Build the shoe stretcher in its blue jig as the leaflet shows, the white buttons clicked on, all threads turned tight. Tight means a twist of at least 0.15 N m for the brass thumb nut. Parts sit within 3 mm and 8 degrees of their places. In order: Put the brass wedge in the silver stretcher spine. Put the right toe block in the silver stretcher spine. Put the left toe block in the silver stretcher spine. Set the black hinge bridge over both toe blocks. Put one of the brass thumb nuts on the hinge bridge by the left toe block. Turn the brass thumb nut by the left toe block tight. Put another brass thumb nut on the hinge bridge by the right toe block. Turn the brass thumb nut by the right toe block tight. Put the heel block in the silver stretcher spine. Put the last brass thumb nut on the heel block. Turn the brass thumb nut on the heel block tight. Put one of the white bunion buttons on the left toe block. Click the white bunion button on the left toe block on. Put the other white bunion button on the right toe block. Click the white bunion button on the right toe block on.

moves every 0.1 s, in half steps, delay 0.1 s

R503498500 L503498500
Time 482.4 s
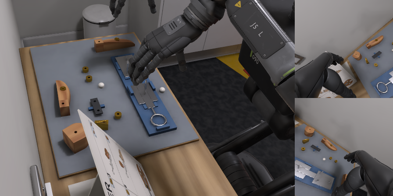C545 R499622460500600500404500471096t515488623i521606624m504606625r487607622l472604602e532604539 L513614383500600500596500529096t515512623i521394624m504394625r487393622l472396602e581592330

L512498502
L528498507
L551498514
L571498517
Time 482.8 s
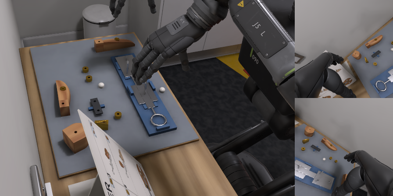C545 R499622460500600500404500471096t515488623i521606624m504606625r487607622l472604602e532604539 L516614384500600500596500529096t515512623i521394624m504394625r487393622l472396602e581592329

L590498522
L605496527e536476488
L612498530e548460493
L612498530e549456497
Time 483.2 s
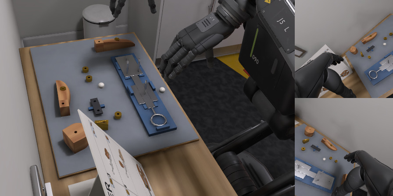C545 R499622460500600500404500471096t515488623i521606624m504606625r487607622l472604602e532604539 L533614389500600500596500529096t515512623i521394624m504394625r487393622l472396602e586590327

L605498530
L591498525e532470503
L570498519e536468504
L551498514e535470505
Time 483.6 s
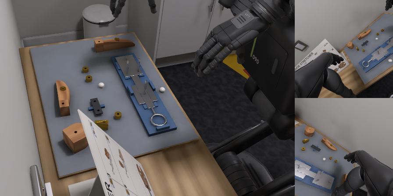C545 R499622460500600500404500472096t515488623i521606624m504606625r487607622l472604602e532604539 L551614394499600500596501529096t515512623i521394624m504394625r487393622l472396602e594583326

L534498510
hold
hold
hold
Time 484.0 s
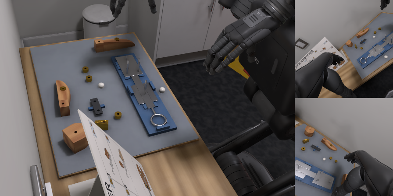C545 R499622460500600500404500472096t515488623i521606624m504606625r487607622l472604602e532604539 L557614396500600500596500529096t515512623i521394624m504394625r487393622l472396602e599579327

hold
L503498500
L504496498
L506496499
hold
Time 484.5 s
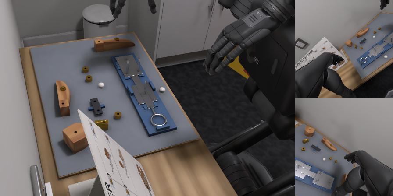C545 R499622460500600500404500472096t515488623i521606624m504606625r487607622l472604602e532604539 L556614396500600500596500529096t515512623i521394624m504394625r487393622l472396602e598579327

hold
hold
R501500498 L500500500
R500512500e487528494 L498512499e476526498
R498532499e473560488 L498530499e453556497
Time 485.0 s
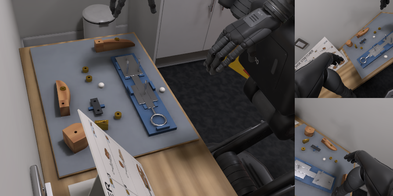C545 R499622460500600500404500472096t515488623i521606624m504606625r487607622l472604602e532604539 L557614396500600500596500529096t515512623i521394624m504394625r487393622l472396602e599579327

R497552497501500498500e464586484 L497550497501500498500e437580498
R497562497e464588484 L494560498e440582497
R498554499e469578487 L498554499e450572501
R503548500e472576487 L503550500e456566503
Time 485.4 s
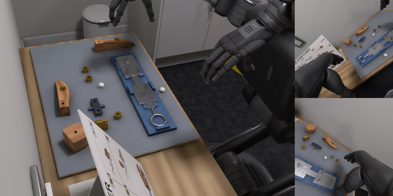C545 R499631459501600500404501472096t515488623i521606624m504606625r487607622l472604602e526618537 L556622396501600501596499529096t515512623i521394624m504394625r487393622l472396602e589591326

R507536501e471568484 L509538502e461556507
R509522502e471558481 L509524502e467546509
R507504501499500502500e480534486 L509506502499500502500e480524509
R506494499
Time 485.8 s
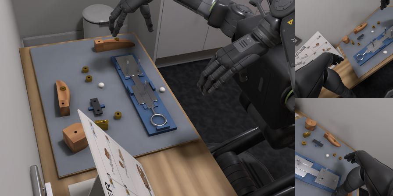C545 R499639460501600500404501472096t515488623i521606624m504606625r487607622l472604602e521631534 L556630396500600500596499529096t515512623i521394624m504394625r487393622l472396602e581602327

hold
hold
hold
hold
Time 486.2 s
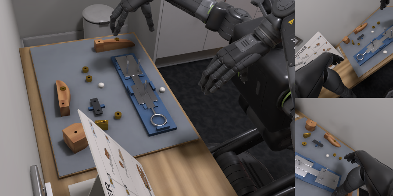C545 R500638460500600500404500472096t515488623i521606624m504606625r487607622l472604602e520632533 L557630396500600500596500529096t515512623i521394624m504394625r487393622l472396602e581603328

R500500500i499500500m500496500
Ri497500500m500476497r500484501l500495502
Ri496500500m501450480r500456492l502471507
Ri496500500m502447456r502439465l506443491
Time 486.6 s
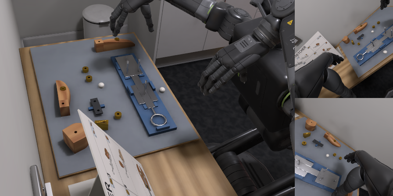C545 R499639460500600500404500472096t515488623i520606624m504597625r487602622l472603603e520632533 L557630396500600500596500529096t515512623i521394624m504394625r487393622l472396602e580603328

Ri497500500m502468458r503455448l507443463
Rm501490476l504470455
Rm500498493l500494469
Rm500499495l500502489
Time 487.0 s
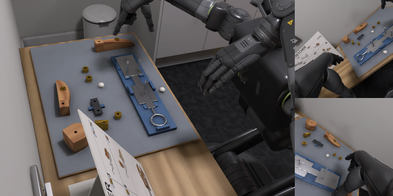C545 R499638460500600500404500472072t515488623i516605624m506545579r490540573l479537572e520632533 L557630396500600500596500529096t515512623i521394624m504394625r487393622l472396602e580603328

Rr500501496l501501496
R504498498
R506500492497498497500r500500498
R510504485494498492500r500500499
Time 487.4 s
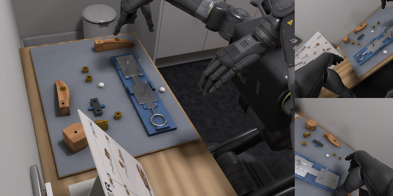C545 R499639460500600500404500472071t515488623i515604624m506544575r490540567l479539560e520632533 L557630396500600500596500529096t515512623i521394624m504394625r487393622l472396602e580603328

R514508473489496488500e498502499
R521510462484494484500e498502499
R528510453479494478500e500496497
R537512445474494471500e498500496
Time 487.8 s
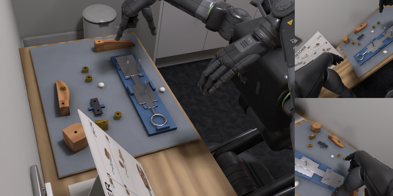C545 R502640455507600494405505469071t515488623i515604624m506544574r490540566l479539560e520633532 L557630396500600500596500529096t515512623i521394624m504394625r487393622l472396602e580603328

R544510437470496465500e498500496
R552506431465496458500e497504495
R558500426462498448500e495506493
R566492422459502440500e495506493
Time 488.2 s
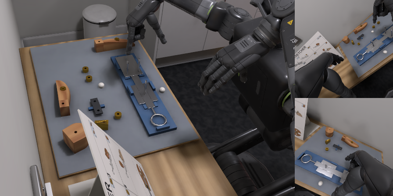C545 R510642443529593477409519464071t515488623i515604624m506544574r490540566l479539560e519633532 L557630396500600500596500529096t515512623i521394624m504394625r487393622l472396602e581603328

R570478421458506432500e495504493
R569464422457510423500e497502495
R565446424457514413500e495506493
R554432425459520402500e495506493
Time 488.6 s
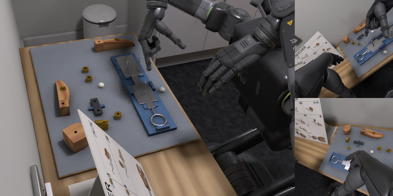C545 R524638428562564455422546458071t515488623i515604624m506544574r490540566l479539560e518633530 L557630396500600500596500529096t515512623i521394624m504394625r487393622l472396602e580603328

R537420430461526393500e495508493
R513408433464530383500e495504491
R484404440468534375500e495508493
R452404445473536369500e493508489
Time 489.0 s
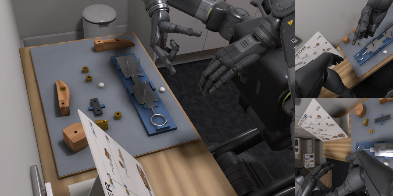C545 R533622413576502435458577453071t515488623i515604624m506544574r490540566l479539560e517634529 L557630396500600500596500529096t515512623i521394624m504394625r487393622l472396602e580603328

R421412451477540362500e493506486
R397426452482540355500e491502482
R383448453487540349500e489496475
R380468451491536345500e489484470
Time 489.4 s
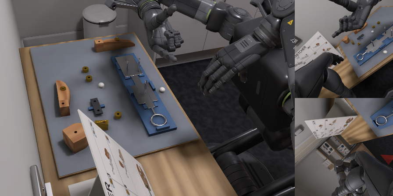C545 R518603403530441425518581444071t515488623i515604624m506544574r490540566l479539560e516634526 L557630396500600500596500529096t515512623i521394624m504394625r487393622l472396602e581603328

R388490447495534343500e488474461
R401514444497530343500
R419536444498530345500
R436558452497534350500
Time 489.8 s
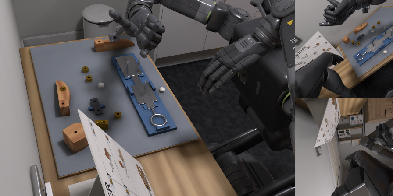C545 R494600393451450428566532432071t515488623i515604624m506544574r490540566l479539560e514630519 L557630396500600500596500529096t515512623i521394624m504394625r487393622l472396602e580603328

R449574461499540354500e496454445
R462586474498546361500e500450446
R473588488497552371500e504450449
R484590500495558380500e507454451 Le500502497
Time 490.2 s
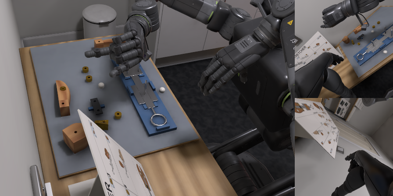C545 R481616385418518446549473417071t515488623i515604624m506544574r490540566l479539560e513622509 L557630396500600500596500529096t515512623i521394624m504394625r487393622l472396602e581603328

R491580514495564390500e510454454
R497566523495570402500e514450455
R502550533493574414500e514456457
R504534537493574427500e516458461
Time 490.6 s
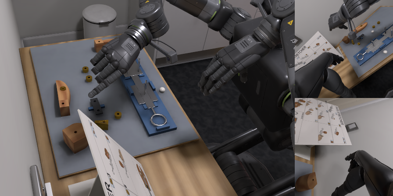C545 R479634388437573475484457411071t515488623i515604624m506544574r490540566l479539560e515613500 L557630396500600500596500529096t515512623i521394624m504394625r487393622l472396602e581603328

R505520541491576436500e519456464
R510508542492574444500e520460467
R515502541491570454500e520462470
R518496538495566462500e519468471
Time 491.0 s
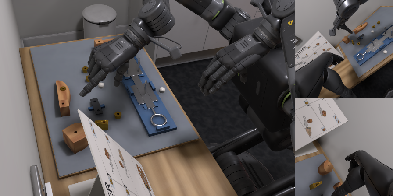C545 R481641396468595494429472435071t515488623i515604624m506544574r490540566l479539560e518606494 L557630396500600500596500529096t515512623i521394624m504394625r487393622l472396602e581603328

R518490535496560471500e519470474
R520490532496554473500e515478476
R520488529497548479500e515478481
R518488525498542483500e514480483
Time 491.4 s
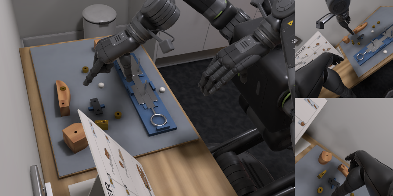C545 R485640403489599499405489470071t515488623i515604624m506544574r490540566l479539560e521600490 L557630396500600500596500529096t515512623i521394624m504394625r487393622l472396602e580603328

R516490521500534487500
R513490516500526490500
R511492512499518494500
R506494508500510497500
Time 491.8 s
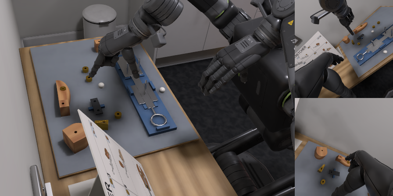C545 R488639407498600500400498494071t515488623i515604624m506544574r490540566l479539560e524597487 L557630396500600500596500529096t515512623i521394624m504394625r487393622l472396602e581603328

hold
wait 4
R503498503
hold
R503496503
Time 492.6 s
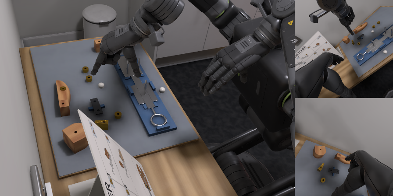C545 R489638408500600500400500498071t515488623i515604624m506544574r490540566l479539560e524597487 L557630396500600500596500529096t515512623i521394624m504394625r487393622l472396602e581603328

hold
hold
hold
R497514495t500503501i500497501
R490530487t500509501i500491501
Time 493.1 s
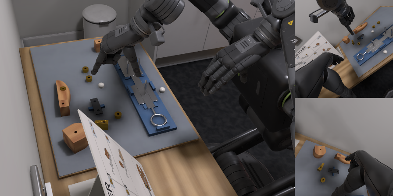C545 R489638408500600500400500498071t515488623i515604624m506544574r490540566l479539560e524596487 L557630396500600500596500529096t515512623i521394624m504394625r487393622l472396602e581603328

R482554475t500511501i500488501
R478568467t500511500i500491499e484530466
R476582460t500512500i500495498e483534458
R473582460t500513500i500494499
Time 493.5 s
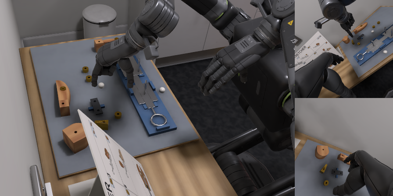C545 R486647403500600500400500498053t515500624i515590626m506544574r490540566l479539560e522601483 L557630396500600500596500529096t515512623i521394624m504394625r487393622l472396602e580603328

R478576464t500506500i500494500
R482564472t500504500i500494500
R487550481t500501500i500498500
R493536489t500510500i500491500m500500499r500500499l500500499
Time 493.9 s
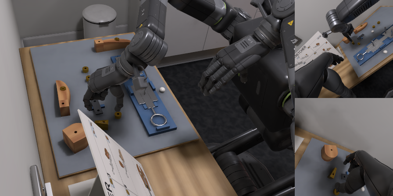C545 R481662396500600500400500498039t515510624i515584625m506544574r490540566l479539560e519608475 L557630396500600500596500529096t515512623i521394624m504394625r487393622l472396602e581603328

R500518497t500501500i500497500m501500500r499500500l500499500
R502506501498500499500t500505500i500493500m500500499r500500499
Rt500498500i500502500m500500501r500500501
Rr501500500
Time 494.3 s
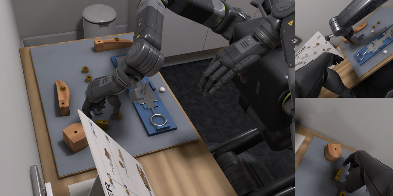C545 R480667394500600500400500498031t515515624i515578625m507544574r490540566l479539560e518611474 L557630396500600500596500529096t515512623i521394624m504394625r487393622l472396602e581603328

Rr500500501
R502502501r499500500
R503512503
R503522503l500501500
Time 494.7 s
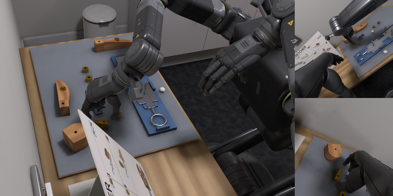C545 R480667394501600500400501498033t515514625i515580625m506544575r490540566l479538560e518611474 L557630396500600500596500529096t515512623i521394624m504394625r487393622l472396602e581603328

R503530503499500502500e497508495
R500528503r501500500
R500524503
R500514503
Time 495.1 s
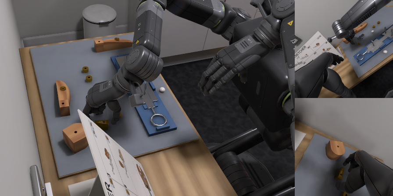C545 R480672394500600500400500498033t515514624i515580625m506544575r490540566l478539560e517612474 L557630396500600500596500529096t515512623i521394624m504394625r487393622l472396602e581603328

hold
hold
hold
Rt500503500i500498500
Rt500505500i500495500
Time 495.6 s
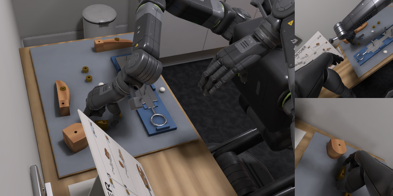C545 R480674394500600499400500498033t515514624i515580625m506544575r490540566l479539560e516613474 L557630396500600500596500529096t515512623i521394624m504394625r487393622l472396602e581603328

Rt500505500
Rt500505500i500495500
Rt500504500i500496500
Rt500504500i500496500
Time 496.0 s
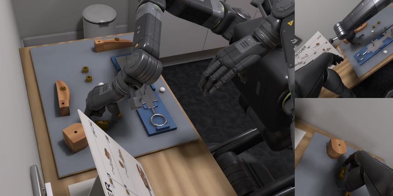C545 R480674394500600499400500498024t515520625i515574625m506544575r490540566l479539560e516613474 L557630396500600500596500529096t515512623i521394624m504394625r487393622l472396602e581603328

Rt500504500i500496500
Rt500499500i500496500
R502498501t500504499m500500499r500500499
Rt501511498i501491498m500500497r500500497l500500498
Rt501517496i501486496l501500497
Ri502486496m500500497r500500497
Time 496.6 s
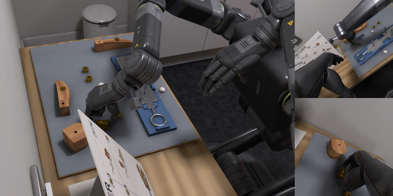C545 R480674394500600499400500498021t515522624i515571625m506544573r490540565l479539559e516613473 L557630396500600500596500529096t515512623i521394624m504394625r487393622l472396602e581603328

R503494503t501517496i502485496m500500497r500500497l501501497
R502482504m500500497r500500497
R504466508500502500500m500500497r500500497l500500498
R506454528500512500500m500500497r500500497l500500498
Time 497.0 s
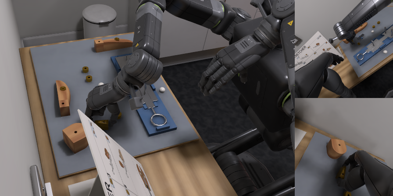C545 R480674394500600499400500498019t515523624i516570625m506544569r491540561l479540555e517613474 L557630396500600500596500529096t515512623i521394624m504394625r487393622l472396602e581603328

R511450553500524500500
R515452582500538500500m500500497r499501498l500501498
R521460600500546500500e512462554
R524464613500550500500m500500497r500501498l500501498e514462561
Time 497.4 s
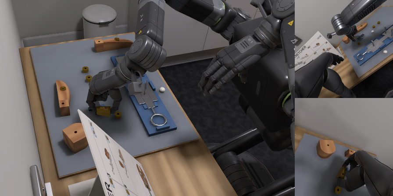C545 R482665403500600499401500512019t515523624i516570625m506544566r490540558l479541553e518608479 L557630396500600500596500529096t515512623i521394624m504394625r487393622l472396602e581603328

R524466616501552498500e516466562
R524466616501552498500
R524468613501552498500m500501499r499502499
R524468613501552498500e526468560
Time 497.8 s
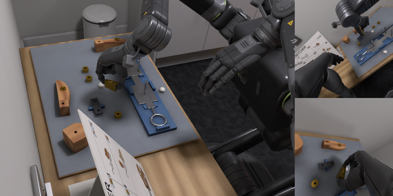C545 R486659424500600499410500543019t515523624i516570625m506544563r491541556l478542551e520602491 L557630396500600500596500529096t515512623i521394624m504394625r487393622l472396602e580603328

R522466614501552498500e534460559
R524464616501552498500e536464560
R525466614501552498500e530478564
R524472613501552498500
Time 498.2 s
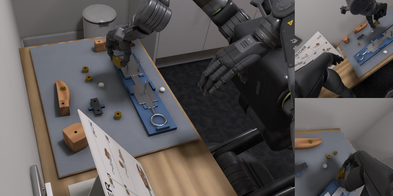C545 R489653445500600499429500570020t515523624i516570625m506545562r490543556l478542551e526595504 L557630396500600500596500529096t515512623i521394624m504394625r487393622l472396602e581603328

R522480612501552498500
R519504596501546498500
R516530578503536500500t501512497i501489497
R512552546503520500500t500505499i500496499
